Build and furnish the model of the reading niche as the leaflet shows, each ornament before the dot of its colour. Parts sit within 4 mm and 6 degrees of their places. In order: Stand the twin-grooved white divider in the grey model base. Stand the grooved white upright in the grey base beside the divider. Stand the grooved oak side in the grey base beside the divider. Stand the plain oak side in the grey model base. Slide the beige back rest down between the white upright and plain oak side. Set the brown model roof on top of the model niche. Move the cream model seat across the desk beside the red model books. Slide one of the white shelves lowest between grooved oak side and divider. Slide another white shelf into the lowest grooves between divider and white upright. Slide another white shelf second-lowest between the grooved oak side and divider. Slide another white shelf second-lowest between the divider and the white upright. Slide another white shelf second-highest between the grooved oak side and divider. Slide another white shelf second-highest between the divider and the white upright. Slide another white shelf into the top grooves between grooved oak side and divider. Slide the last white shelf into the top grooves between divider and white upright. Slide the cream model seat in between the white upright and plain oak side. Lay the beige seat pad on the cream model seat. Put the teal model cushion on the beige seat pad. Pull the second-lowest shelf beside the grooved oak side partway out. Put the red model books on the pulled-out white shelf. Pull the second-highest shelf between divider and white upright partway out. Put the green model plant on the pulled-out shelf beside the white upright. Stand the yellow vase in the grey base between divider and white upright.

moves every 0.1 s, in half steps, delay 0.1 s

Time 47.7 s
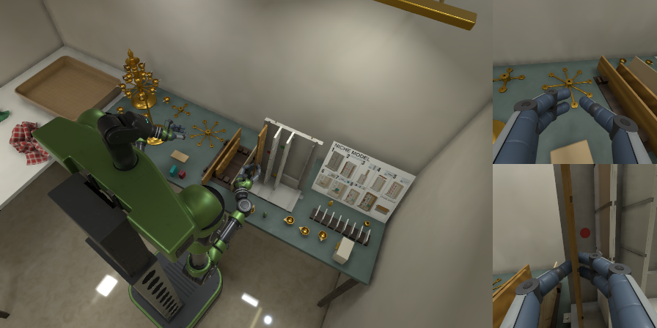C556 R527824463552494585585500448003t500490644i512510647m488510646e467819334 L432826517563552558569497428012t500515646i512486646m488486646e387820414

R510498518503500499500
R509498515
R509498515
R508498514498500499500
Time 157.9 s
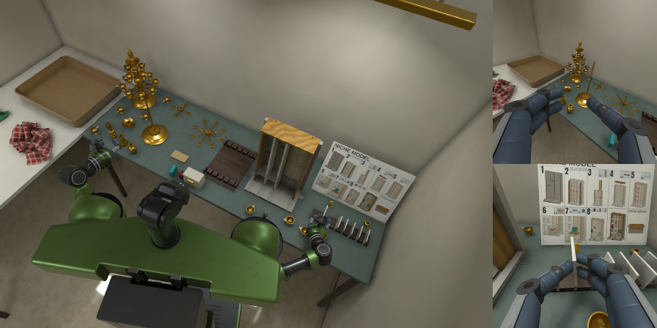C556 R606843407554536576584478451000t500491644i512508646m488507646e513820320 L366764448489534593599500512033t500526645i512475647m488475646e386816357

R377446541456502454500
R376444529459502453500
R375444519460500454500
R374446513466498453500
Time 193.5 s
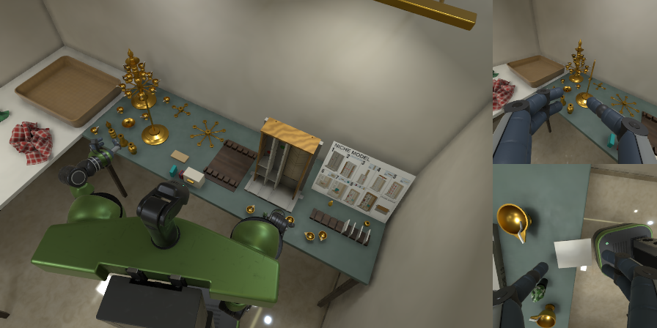C556 R551857393500600500472500404079t500451646i512547647m488547647e503817303 L366764448489534593599500512033t500526645i512475647m488475646e386816357

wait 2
R496500495497490493500t500508500i500492500m500492500
R493500493495480485500t500512500i500488500m500488500
R485500486491468473500t500512500i500488500m500488500
R480500483486458465500t500512500i500488500m500488500
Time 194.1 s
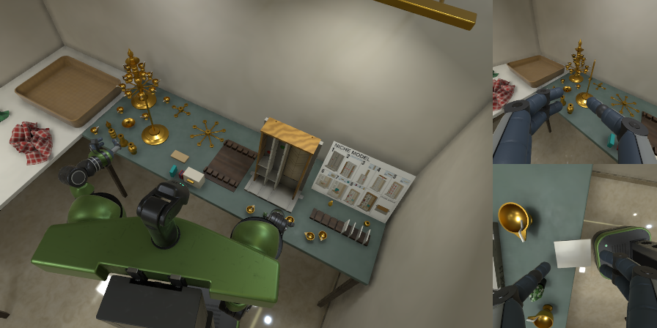C556 R550857393505600499478500402063t500459646i512540647m488540647e503817301 L366764448489534593599500512033t500526645i512475647m488475646e386816357

R477500481482450458500t500512500i500488500m500488500
R475502480481446455500t500512500i500488500m500488500
R473506479480446452500t500512500i500488500m500488500
R473508479480446452500t500512500i500487500m500488500
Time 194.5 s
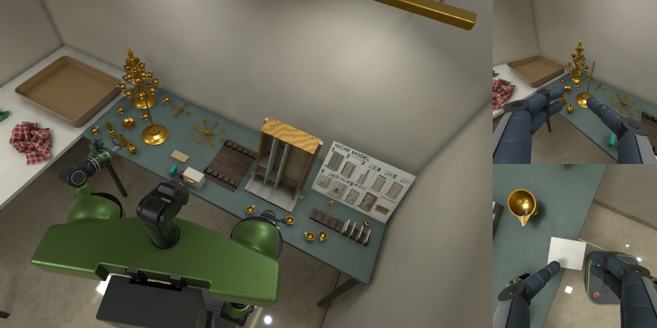C556 R547857390529595494505492400036t500473646i512526647m488526647e505815293 L366764448489534593599500512033t500526645i512475647m488475646e386816357

R472508480480446452500t500503499i500497499m500498499
R472510480480446452500t500503499i500497499m500497499
R472512480480446452500t500501500i500499500m500499500
R475514480480448450500t500504500i500497500m500497500
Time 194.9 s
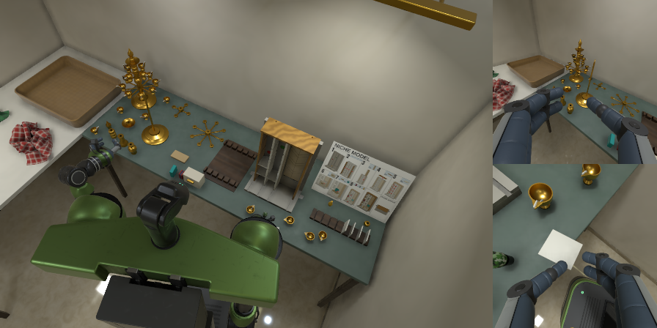C556 R543858387556583497530476408022t500480645i512519646m488520646e512813285 L366764448489534593599500512033t500526645i512475647m488475646e386816357

R477514481480448450500i500497500
R479516485480450450500t500502500m500498500
R483518485481450451500t500501500
R487520487481450451500t500502500i500498500m500499500
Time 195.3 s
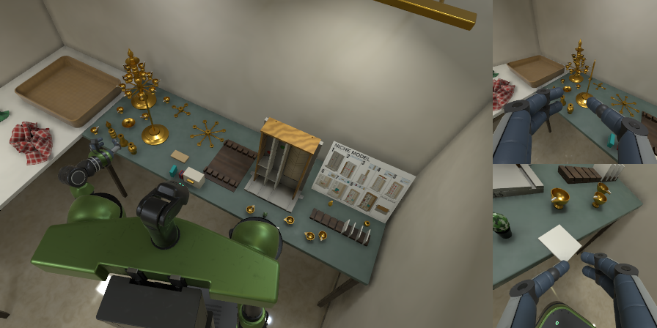C556 R539860384577563508545455423016t500483645i512517646m488517646e522811281 L366764448489534593599500512033t500526645i512475647m488475646e386816357

R492520486481448451500t500501500i500499500
R496520488481448448500t500502500i500499500m500499500
R500520488481448448500t500499500
R502520489481450448500m500499500
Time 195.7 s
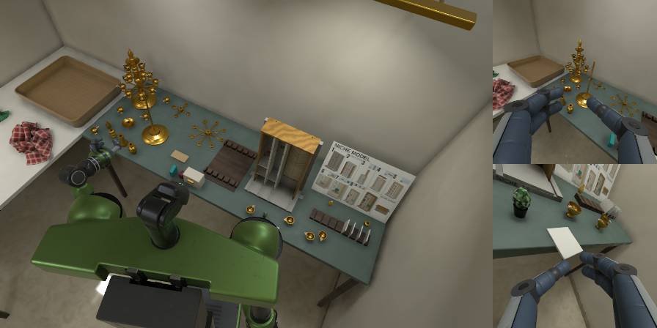C556 R538863383587544524549436441014t500485645i512516646m488517646e528809280 L366764448489534593599500512033t500526645i512475647m488475646e386816357

R505518489481450448500
R507518488481450448500
R508518486481450448500
R507518485482450449500
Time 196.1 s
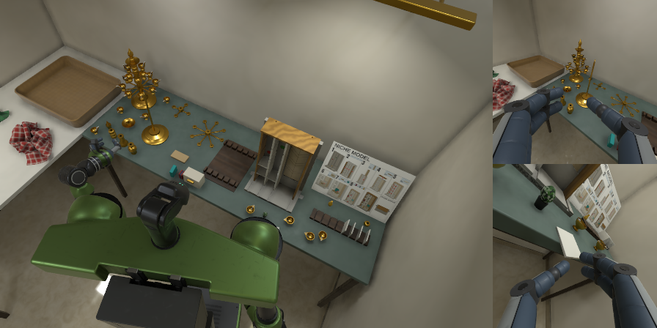C556 R539866382585518549539415465015t500484645i512515646m488516646e536807278 L366764448489534593599500512033t500526645i512475647m488475646e386816357

R509518482482450446500
R507516481483452447500
R509514482483454447500
R510512485483456452500
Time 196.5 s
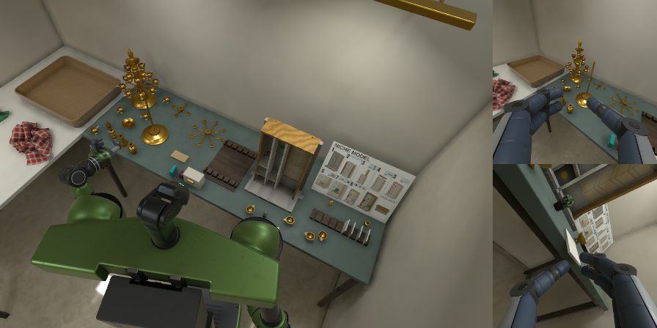C556 R540868380571500570518403482015t500484645i512515646m488516646e539804274 L366764448489534593599500512033t500526645i512475647m488475646e386816357

R511510490486462458500
R511506497490472468500
R508504503494482480500
R507502504496490488500
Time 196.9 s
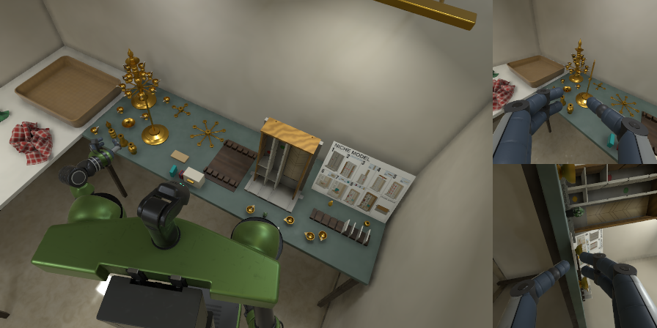C556 R541869379555491583498400491015t500484645i512515646m488516646e525802266 L366764448489534593599500512033t500526645i512475647m488475646e386816357

R506500506
hold
hold
hold
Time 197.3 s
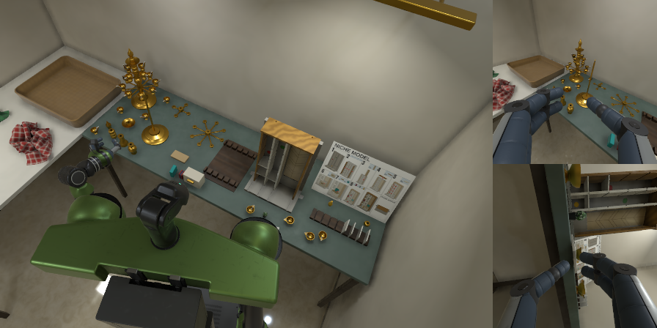C556 R542869380552490585495400492015t500484645i512515646m488516646e518802265 L366764448489534593599500512033t500526645i512475647m488475646e386816357

hold
R505500510
R511498521
R515496528
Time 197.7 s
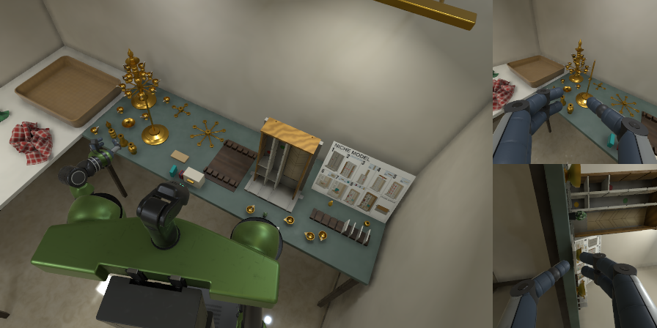C556 R542869381552490585495400492015t500484645i512515646m488516646e517802265 L366764448489534593599500512033t500526645i512475647m488475646e386816357

R517494529
R515494526
R513496520
R509498515
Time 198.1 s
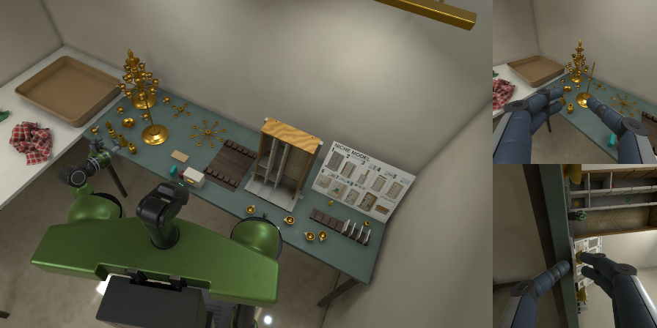C556 R545869386552490585495400492015t500484645i512515646m488516646e507804269 L366764448489534593599500512033t500526645i512475647m488475646e386816357

R507498511
R505500508
hold
R502500501
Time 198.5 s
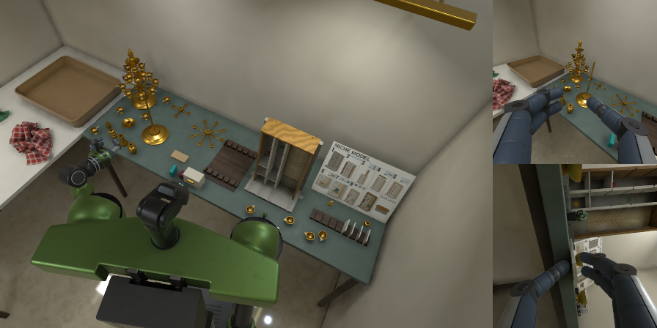C556 R546868388552490585495400492015t500484645i512515646m488516646e506805270 L366764448489534593599500512033t500526645i512475647m488475646e386816357

hold
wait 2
Rt500504500i500496500m500496500
hold
Rt500504500i500496500
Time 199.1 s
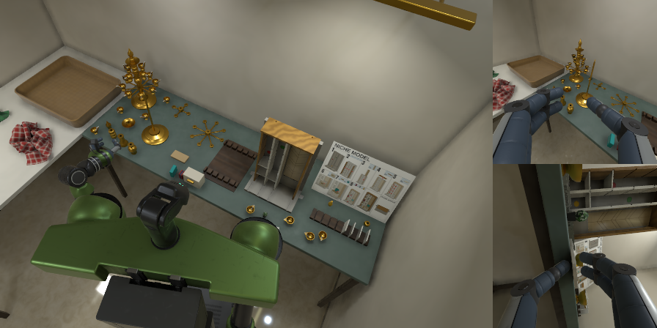C556 R546868388552490585495400492010t500486645i512513646m488514646e505805270 L366764448489534593599500512033t500526645i512475647m488475646e386816357

Rt500504500i500496500m500496500
Rt500504500i500496500m500496500
Rt500504500i500496500m500496500
Rt500502500i500496500m500496500
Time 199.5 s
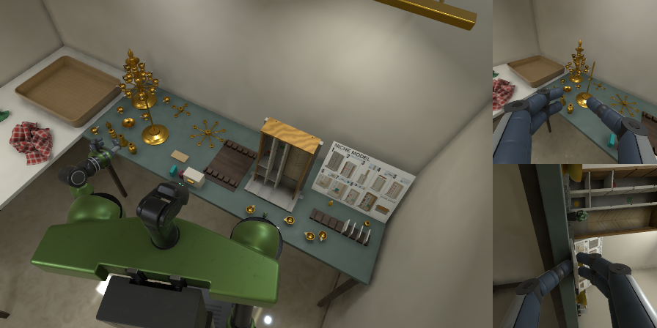C556 R546868388552490585495400492003t500490645i512510647m488510646e505805270 L366764448489534593599500512033t500526645i512475647m488475646e386816357

Rt500501500i500499500m500499500
Rt500509496i500494497m500494497
Rt500517491i500487494m500488494
Rt500523487i500483491m500484492
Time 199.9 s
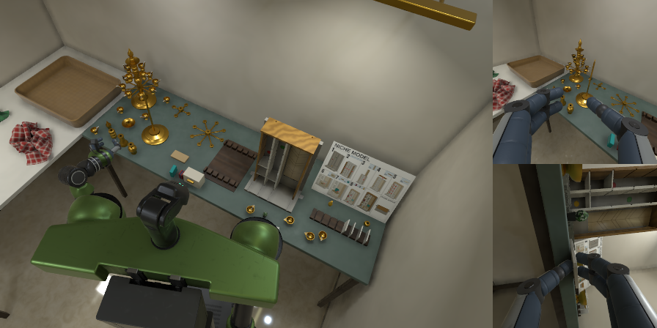C556 R546868388552490585495400492000t500491645i512508646m488509646e505805270 L366764448489534593599500512033t500526645i512475647m488475646e386816357

Rt500521488
R501490498i500483492
R500472496m500484492
R499444502
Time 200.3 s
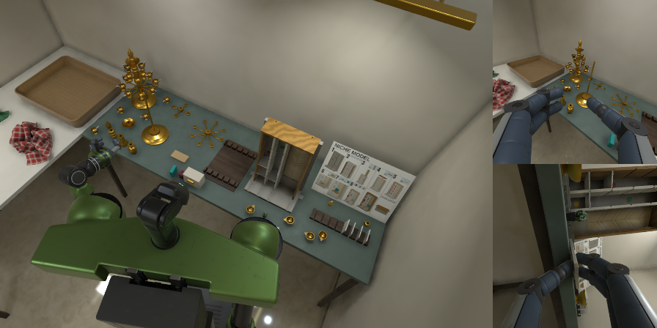C556 R546867388552491585495400492000t500492644i512508646m488508646e505805270 L366764448489534593599500512033t500526645i512475647m488475646e386816357

R497416512502504501500
R493398538503508499500
R489396564503512499500
R481402590502514501500
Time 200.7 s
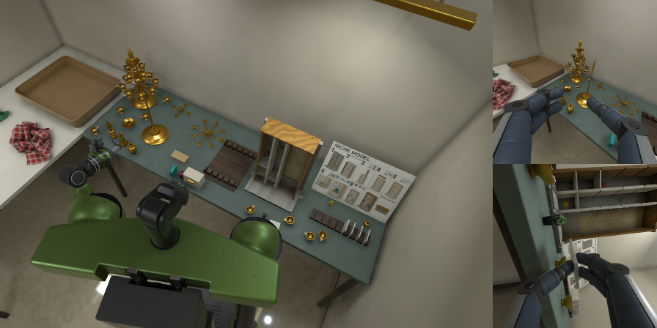C556 R545852393555490583494401492000t500492644i512508646m488508646e512803267 L366764448489534593599500512033t500526645i512475647m488475646e386816357

R475414607500514500500
R471424618500514500500
R470430623500512500500
R472430624500512500500
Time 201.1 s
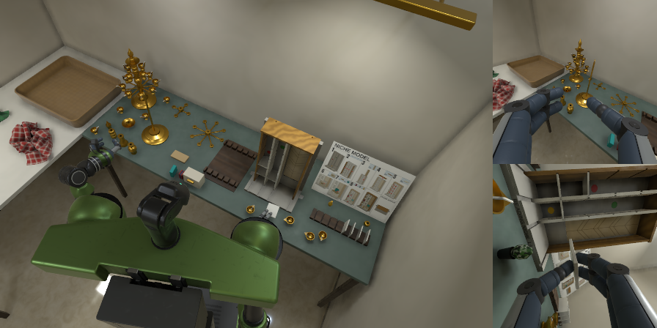C556 R542841408560490579494401492000t500492644i512508646m488508646e519809277 L366764448489534593599500512033t500526645i512475647m488475646e386816357

R473428622500514500500
R476432617499514502500
R480438610499512502500
R489452592499508502500
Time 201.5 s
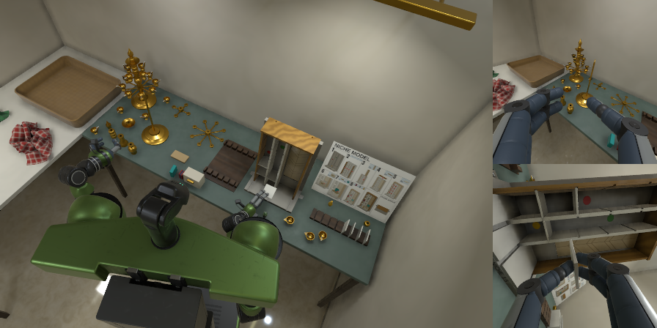C556 R537829429566490574493400493000t500492644i512508646m488508646e518817299 L366764448489535593599500512033t500526645i512475647m488475646e386816357

R502468572
R510484549500502500500
R511492528
R508496514
